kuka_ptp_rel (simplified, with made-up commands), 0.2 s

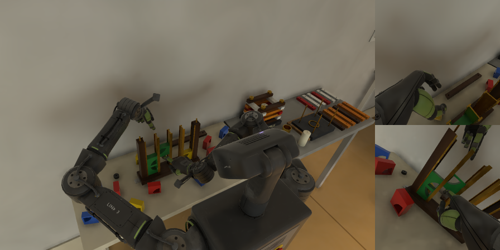R joints 90 19 -111 125 27 -87 109, 431 5 821, 26 4 -96, 95 14 26, 0, tips 28 84 87, 28 142 98, 6 40 64, -10 38 59, -21 38 54. L joints 99 32 -81 84 86 -63 51, 588 50 1021, -9 -40 -91, -98 19 2, 40, tips 15 -19 124, 24 -74 125, 6 -75 125, -10 -40 66, -21 -39 60. Torso joints 318. Base. Camera -190 346 1736, 64 -40 -66, -49 -87 5

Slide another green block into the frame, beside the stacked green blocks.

R: PTP_REL {A1 -4.18, A2 -0.43, A3 -2.80, A4 -2.37, A5 -5.30, A6 1.02, A7 1.20}
R: SET_index({index_x -1.3, index_y 0.6, index_z -0.5})
L: PTP_REL {A1 -8.05, A2 1.97, A3 3.53, A4 -5.50, A5 6.86, A6 5.36, A7 -14.39}
